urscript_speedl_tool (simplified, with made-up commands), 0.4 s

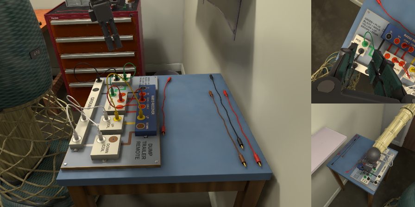R -168 300 833, 17 98 4, 22 1 -98, 36. Camera 493, -2 58 82, 100 3 0

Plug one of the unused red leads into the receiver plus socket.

speedl(in_tool([0.152, 0.014, 0.075, 0.25, 0.84, -0.61]), a=5)
rq_move(173)
